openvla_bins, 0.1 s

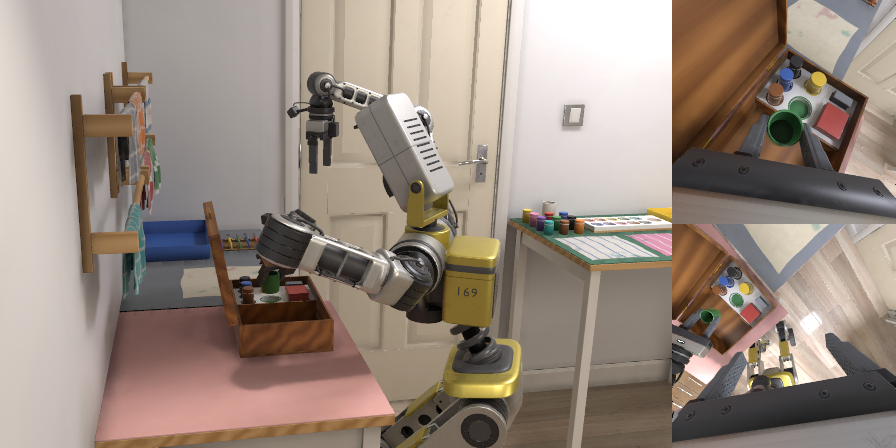R -41 -154 1926, -2 97 25, 27 -24 93, 110. L -158 129 1777, -37 60 71, 83 -12 54, 43. Base. Camera 716, 2 -97 -25

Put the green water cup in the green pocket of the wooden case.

128 128 128 128 128 128 255 128 125 141 128 121 126 90 128 128 128
